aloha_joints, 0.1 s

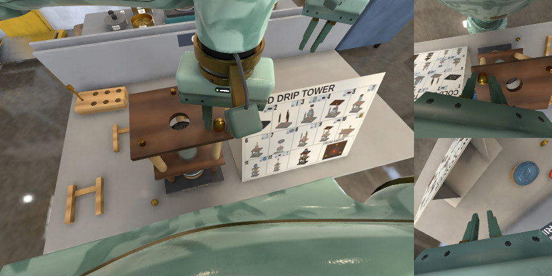R joints 122 64 -106 95 -117 113 -152, 501 -391 1021, 0 0 -100, 58 81 1, 19. L joints 114 -2 -82 109 -111 112 54, 300 -76 1050, 0 -1 -100, 37 93 -1, 28. Torso joints 280. Base. Camera 152 -16 1295, 45 -11 -89, -24 -97 0
[1.997, -0.032, -1.437, 1.901, -1.929, 1.951, 0.943, 0.25, 2.125, 1.113, -1.857, 1.652, -2.045, 1.967, -2.648, 0.18, 0.280, 0.000, 0.000, 0.000]

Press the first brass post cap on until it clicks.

[2.012, -0.032, -1.425, 1.893, -1.917, 1.962, 0.934, 0.25, 2.125, 1.114, -1.857, 1.653, -2.045, 1.968, -2.648, 0.18, 0.280, 0.000, 0.000, 0.000]
